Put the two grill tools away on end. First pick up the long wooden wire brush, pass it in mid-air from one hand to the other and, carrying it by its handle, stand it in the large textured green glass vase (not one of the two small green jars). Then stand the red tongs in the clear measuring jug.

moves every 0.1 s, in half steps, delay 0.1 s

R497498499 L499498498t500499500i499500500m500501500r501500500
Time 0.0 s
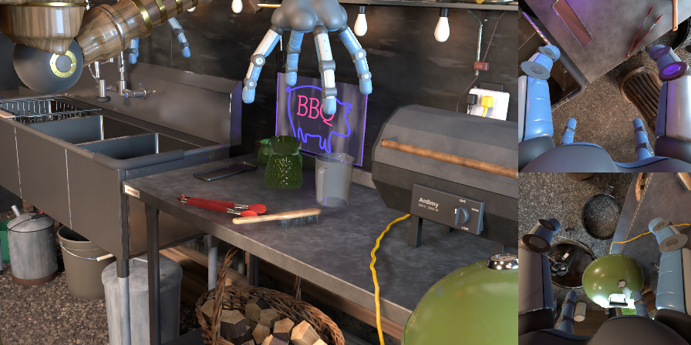C517 R521545523504600507597494524196t500390679i609500679m500609679r391500679e476493611 L423551723512599502580491441195t500610679i610500679m500390679r390500679e313498739

R500500512500496500500t500506500i494500500m500494500r506500500 L505506493t500494500i494500500m500506500r506500500
R501500530501490497500t500512500i489500500m500489500r511500500 L516516484t500488500i488500500m500512500r512500500
R501500550500484496500t500511500i489500500m500489500r511500500 L528528477499498498500t500489500i488500500m500512500r512500500
R501500562499480494500t500509500i489500500m500489500r511500500 L537534472t500491500i489500500m500511500r511500500
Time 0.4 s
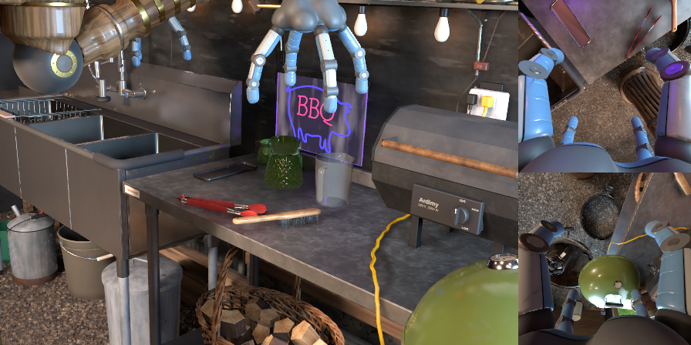C517 R521545528505600507596493528182t500399679i601500679m500601679r399500679e474493614 L426554720513599502580491441182t500601679i601500679m500399679r399500679e315498739

R502502566499476494500t500506500i489500500m500489500r511500500 L544540468500498496500t500494500i489500500m500511500r511500500
R503502568499470494500t500505500i489500500m500489500r511500500 L549546462500496496500t500495500i489500500m500511500r511500500
R503502568498468492500t500505500i489500500m500489500r511500500 L554550457500496496500t500495500i489500500m500511500r511500500
R502502563499468491500t500507500i489500500m500489500r511500500 L555552456500496496500t500493500i489500500m500511500r511500500
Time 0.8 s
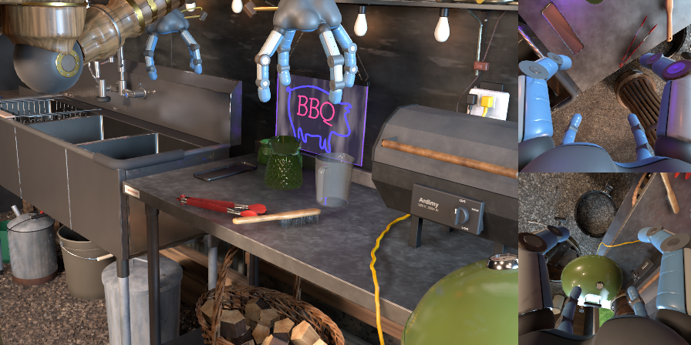C517 R522546543508599507587489548161t500408679i588500679m500588679r412500679e464493624 L437563713514599502581489443160t500592679i587500679m500413679r413500679e325501740

R503500561499468491500t500508500i489500500m500489500r511500500 L557552455500494493500t500492500i489500500m500511500r511500500
R503500556499468491500t500508500i489500500m500489500r511500500 L557552455500494493500t500491500i488500500m500512500r512500500
R502502555500468493500t500508500i489500500m500489500r511500500 L557552455499496494500t500491500i488500500m500512500r512500500
R502502555500468493500t500509500i489500500m500489500r511500500 L558552457499494494500t500491500i488500500m500512500r512500500
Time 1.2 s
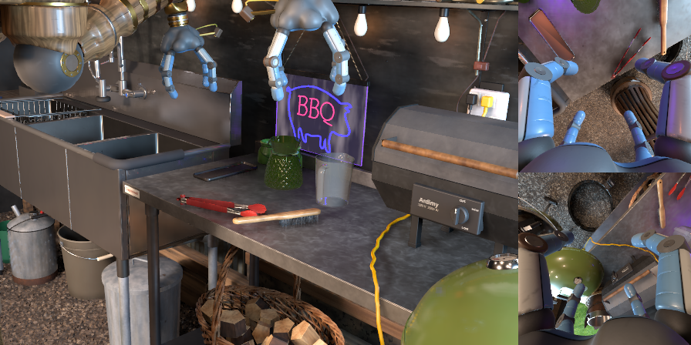C517 R523547557513599509572484568138t500417679i575500679m500575679r425500679e454493632 L450575704517598502583487446136t500582679i574500679m500426679r426500679e338506739

R502500555498468492500t500509500i488500500m500488500r512500500 L558552457499494491500t500491500i488500500m500512500r512500500
R502500552498468492500t500509500i488500500m500488500r512500500 L555552456499494491500t500491500i488500500m500512500r512500500
R501500550499468491500t500509500i488500500m500488500r512500500 L555552456498494492500t500490500i495500500m500505500r505500500
R501500550499468491500t500511500i487500500m500487500r513500500 L558552457498494492500t500488500i495500500m500505500r505500500
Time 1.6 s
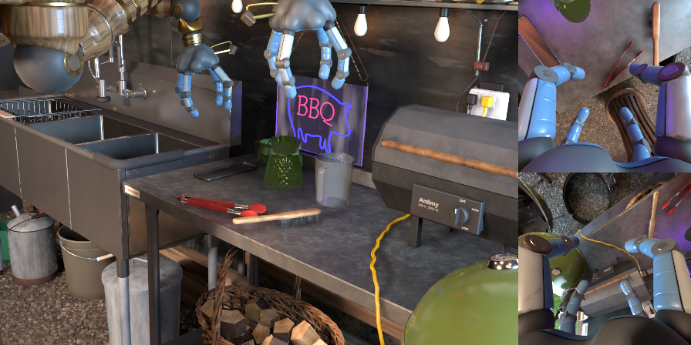C517 R525547569517598511552482583113t500429679i561500679m500561679r439500679e445493637 L463587695521598502585482451111t500571679i560500679m500440679r440500679e351512737

R501500550499468491500t500512500i487500500m500487500r513500500 L558552457500494493500t500488500i496500500m500504500r504500500
R501500550499468491500t500512500i487500500m500487500r513500500 L557552455500494493500t500499500i497500500m500503500r503500500
R501500550500468493500t500513500i494500500m500494500r506500500 L558552457498492492500t500494498i487500497m500513497r513500497
R501500550500468493500t500513499i495500499m500495499r505500499 L556552458498492492500t500496500i499500500m500501500r501500500
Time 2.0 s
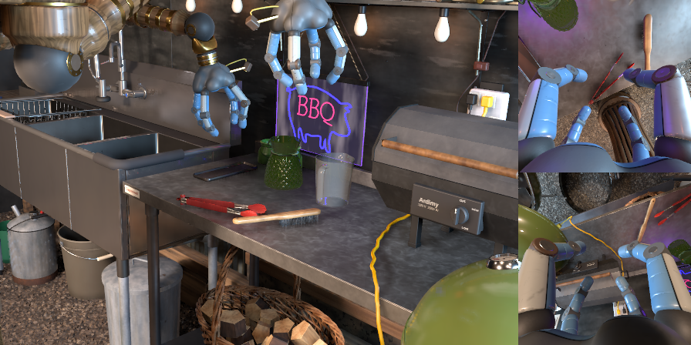C517 R526547581520597514529480594084t500443679i546500679m500546679r454500679e437492641 L476599685525597502587478455097t500561679i556500679m500444679r444500679e365519733

R502500552499468491500e477514516 L556552458500494493500t500493499i493500499m500507499r507500499
R501500553498468492500t500505498i489500497m500489497r511500497e485538522 L556552458500494493500t500487497i486500496m500514496r514500496
R502502555498468492500t500502500i499500500m500499500r501500500e489538520 L556552458499494491500t500499500i503500500m500497500r497500500
R503502556499468491500t500502500i497500499m500497499r503500499e483520515 L558554457498494492500
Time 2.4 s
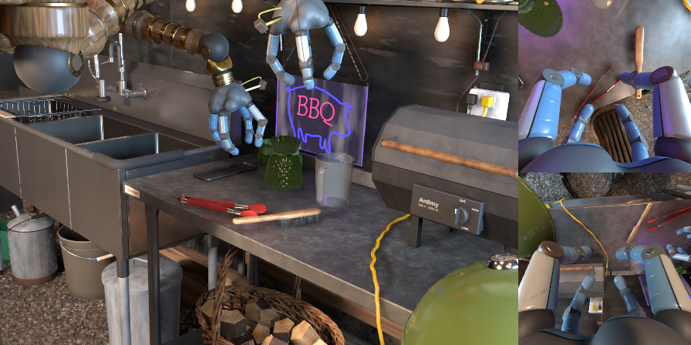C517 R526548593521596518504481598066t500454678i539500678m500539678r461500678e432495644 L489611676529596502588475460073t500549677i543500676m500457676r457500676e378527726

R500500556499468491500t500510498i488500496m500488496r512500496e480508509 L556552458499496494500i512500503m500488503r488500503
R501500557499468491500t500501501i503500501m500503501r497500501 L556552458500496493500
R501500557500470493500t500501500i500500501m500500501r500500501 L555550459500494493500
R502500559500470493500t500497502i509500503m500509503r491500503 L553550460
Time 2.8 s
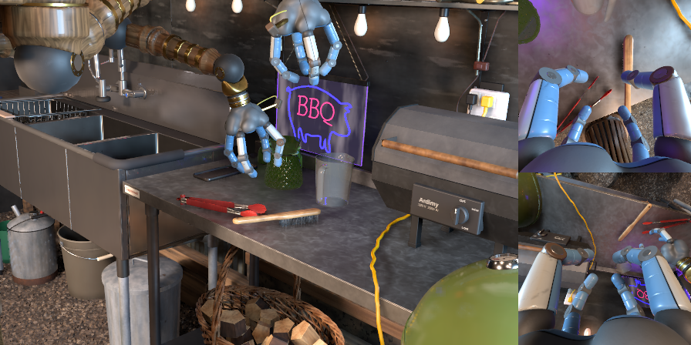C517 R528548606522595522478482596057t500459678i536500677m500536677r464500677e426497647 L503623667532595503588471463089t500554679i554500679m500446679r446500679e390535717

R503502556500472493500i505500501m500505501 L551548464500496496500
R503500556500476493500 L547542466499496494500
R502500555499480494500 L542538469
R500500551499482494500r499500500 L538534473
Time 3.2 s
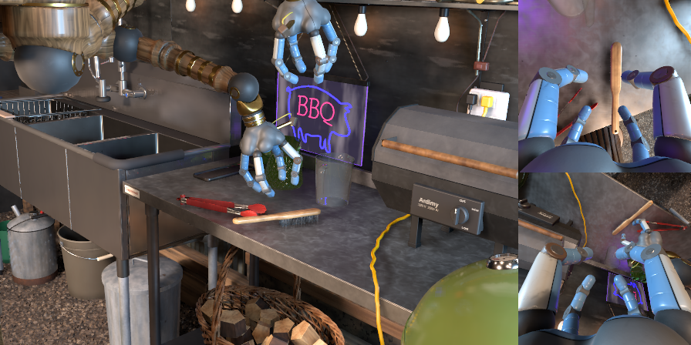C517 R529549619522594526459484590066t500457679i542500679m500542679r458500679e422497648 L514634659534594503589469466090t500554679i555500679m500445679r445500679e400543707

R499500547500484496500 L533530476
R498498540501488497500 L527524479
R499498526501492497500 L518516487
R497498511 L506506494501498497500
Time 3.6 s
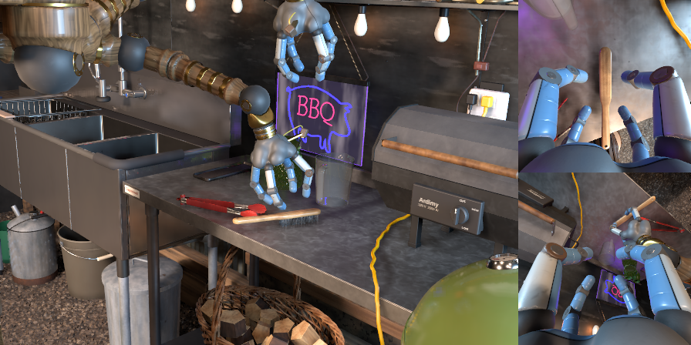C517 R530549629521594528449486585066t500457679i542500679m500542679r458500679e419499649 L521640654534594503589469466090t500554679i555500679m500445679r445500679e406549698

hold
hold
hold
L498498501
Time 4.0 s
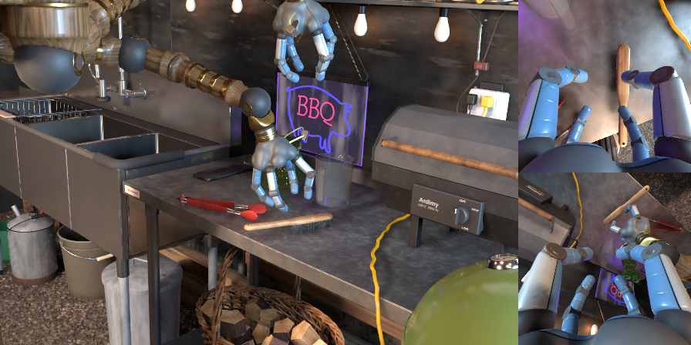C517 R529549630522593528448487584066t500457679i542500679m500542679r458500679e418499649 L522641654535594503589468467090t500554679i555500679m500445679r445500679e407549697

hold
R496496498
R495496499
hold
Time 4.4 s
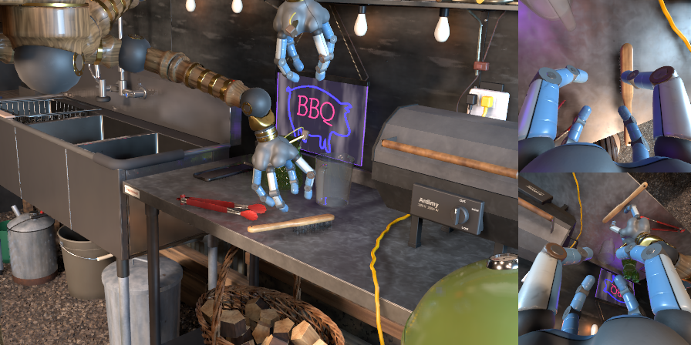C517 R530549630522593528448486584066t500457679i542500679m500542679r458500679e418499649 L522641654535594503589468466090t500554679i555500679m500445679r445500679e407549697

hold
L499496498
L508494486498498501500
L520492470497496502500
L525494460496494500500
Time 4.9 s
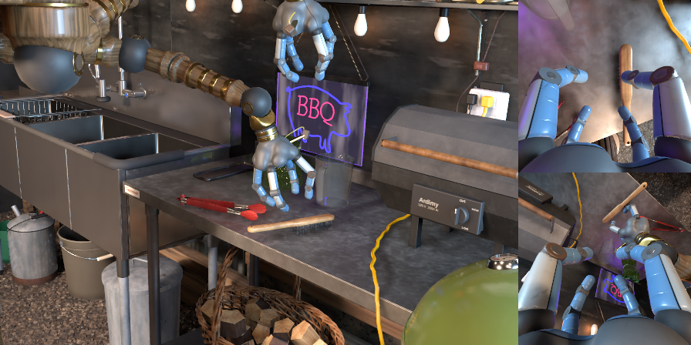C517 R529549630522593528448486584066t500457679i542500679m500542679r458500679e418499649 L523640653535594503589468467090t500554679i555500679m500445679r445500679e408549696

L526496457496494500500
L524504463496494500500
L520514470
L512524484
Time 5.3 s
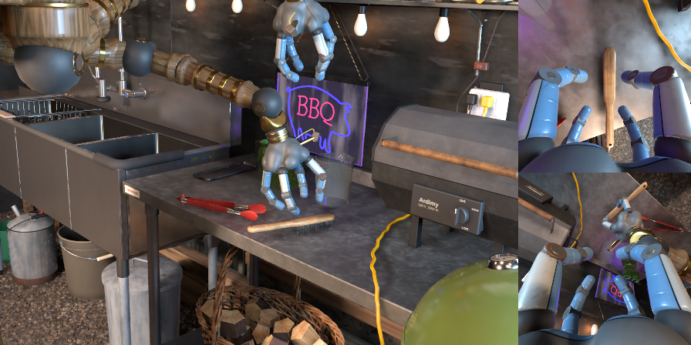C517 R529549629522593528448486584066t500457679i542500679m500542679r458500679e418499649 L529640644534594501591468472090t500554679i555500679m500445679r445500679e413551686

L507530496t500498500i497500500m500503500r503500500
L504532500t500499500i497500499m500503499r503500499
L503532501t500494499i490500498m500510498r510500498
L501526502t500501500i499500500m500501500r501500500
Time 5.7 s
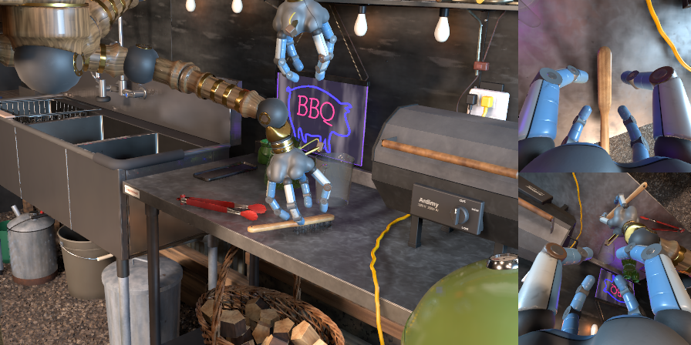C517 R529549630522593528448486584066t500457679i542500679m500542679r458500679e418499649 L532647642534594501591468473087t500553678i553500679m500447679r447500679e415555681

L500520500t500496499i494500499m500506499r506500499
L499512498t500500501i500500501m500500501r500500501
L497506499t500497501i497500501m500503501r503500501
L497502499t500497501i497500501m500503501r503500501
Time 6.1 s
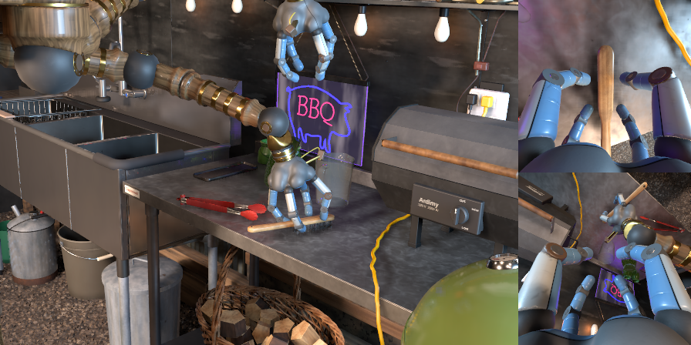C517 R529549630522593528448486584066t500457679i542500679m500542679r458500679e418499649 L533652642534594501591468473078t500550678i548500678m500452678r452500678e415558679

L496502500t500495500i496500500m500504500r504500500
L496502500t500495500i495500500m500505500r505500500
L496502500t500495500
L497502499t500497499i495500499m500505499r505500499
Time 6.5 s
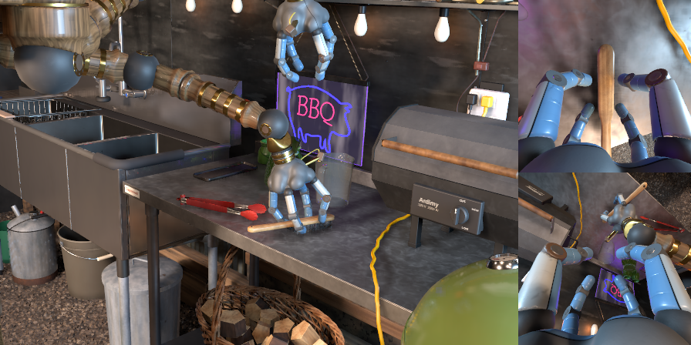C517 R529549630522593528448486584066t500457679i542500679m500542679r458500679e418499649 L533653642534594501591468473070t500545679i544500679m500456679r456500679e415559679

L497500499t500493498i489500497m500510497r511500497
Lt500489496i483500494m500516494r517500494
Lt500487496i482500493m500518493r518500493
Lt500490496i486500494m500514494r514500494
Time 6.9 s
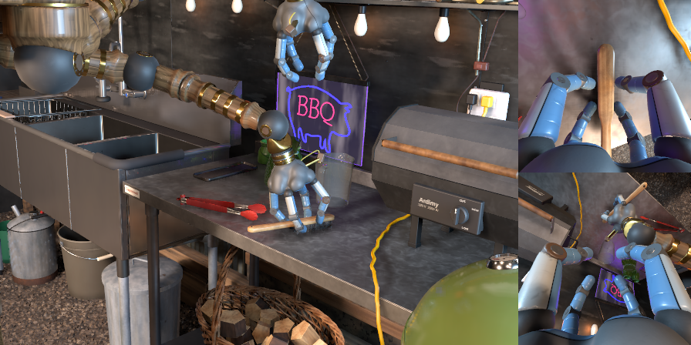C517 R529549630522593528448486584066t500457679i542500679m500542679r458500679e418499649 L533654642534594501591468473052t500537677i533500676m500466676r466500676e415559678

Lt500491497i488501495m499511496r512500495
Lm498509497
Li489502496r511499496
Li489503496
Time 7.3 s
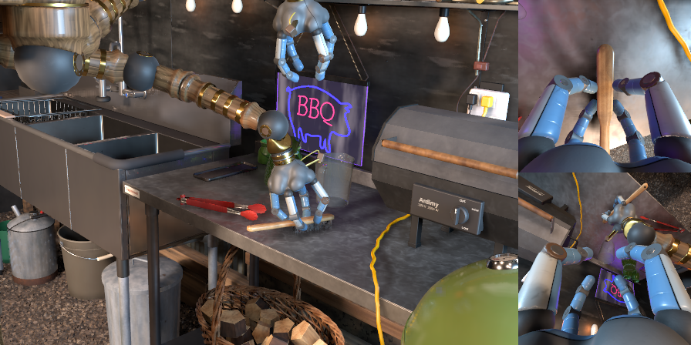C517 R529549630522593528448486584066t500457679i542500679m500542679r458500679e418499649 L533654642534594501590467473041t500533676i529498675m501472674r471501675e415559679

Lr511498495
Li489504495
Lm497509496
L496496500
L493494500
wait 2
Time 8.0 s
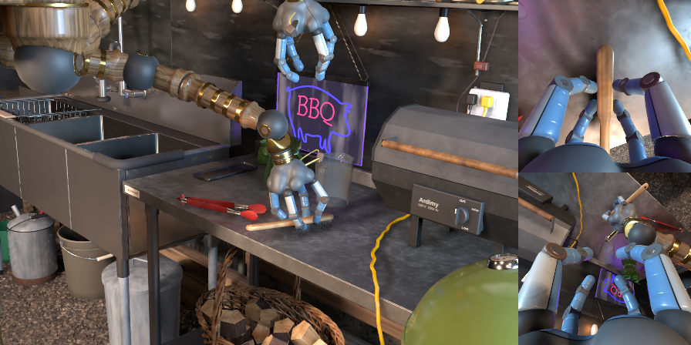C517 R529549630522593528448486584066t500457679i542500679m500542679r458500679e418499649 L533654642534594501590467473041t500533676i529498675m501472675r471501675e415559679

Li489505495r511497495
hold
R494498501 L496490500
R491498505 L496476500
R488498512 L495458503i489506494m496509496
R486498513 L490444506498498501500
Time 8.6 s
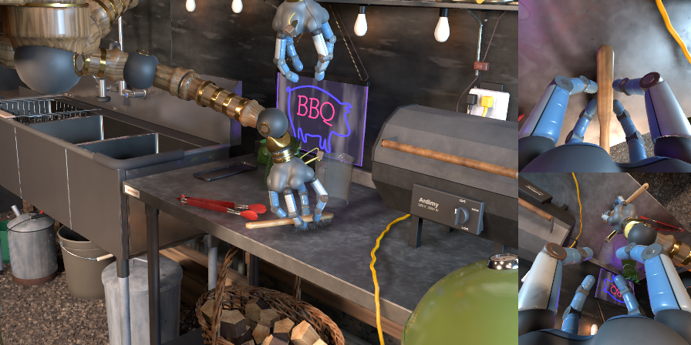C517 R529549630522593528448486584066t500457679i542500679m500542679r458500679e418499649 L532652642534594501591467473041t500533676i529499675m501472675r471501675e415558680

R485498514 L485440511493492500500
R486498515 L485446514484484500500
R485498518 L484456516477480500500
R485498518 L486460515474476499500i489507495r511496495
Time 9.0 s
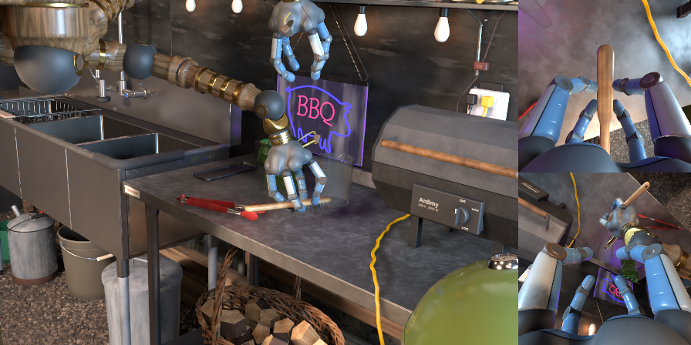C517 R527549633522593528448486584066t500457679i542500679m500542679r458500679e415499650 L530640644534594498592466480041t500533676i529499675m501473674r471501675e412552687

R483498519 L484466516471474498500
R482498520 L483468515471476498500
R480500521 L481472518474476499500
R479500524 L481474516474474499500i489507494m495508497
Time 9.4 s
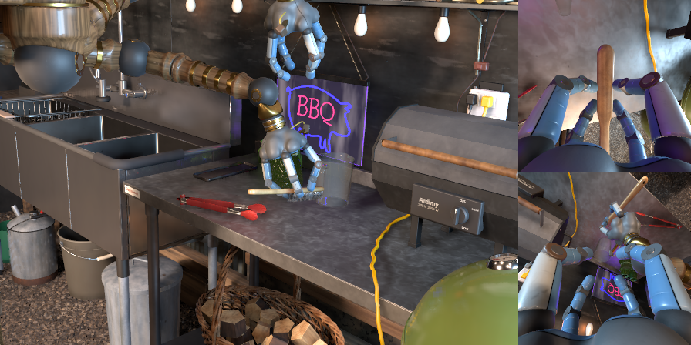C517 R524549637522593528448486585066t500457679i542500679m500542679r458500679e411500651 L528633647537592485593463505041t500533676i529499675m501473674r471501675e406553697

R479500524 L481478516473474497500
R479500524 L481478516471476498500
R478500527 L484480516472476500500
R478500527 L483480515474476499500i489508494m495508496
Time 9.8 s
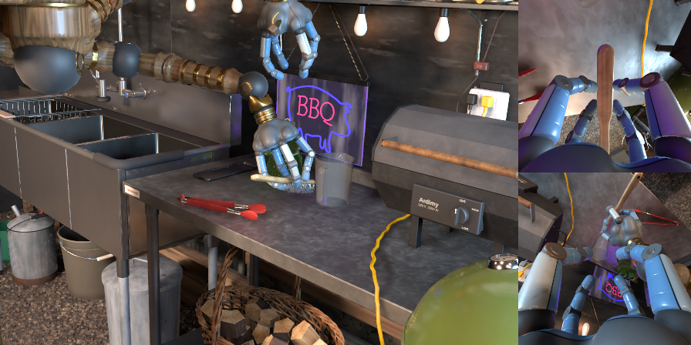C517 R520550643522593528448487584066t500457679i542500679m500542679r458500679e405501652 L524628650542587475589466530041t500533676i529499675m501473675r471501675e398556707

R477500525e483516507 L483482515473476497500
R477500525e485516506 L481482516473476497500
R478500527e484512505 L481484516474476499500
R478500527e483508503 L481486516474474499500
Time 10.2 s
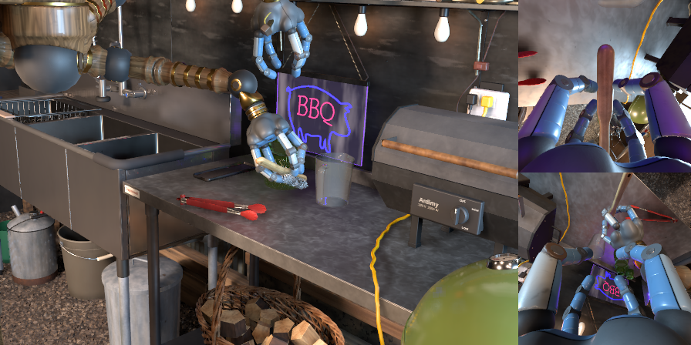C517 R516550649522593528448487585066t500457679i542500679m500542679r458500679e400503653 L521624654549581467580473553041t500533676i529499675m501473675r471501675e389560715

R477498525500502500500e483508503 L483484515473474497500
R479500524e486512504 L482486513473476497500
R479500524e488510503 L482486513473476497500
R481500523e488510503 L482488513473476497500i488509494m494508497r511495495
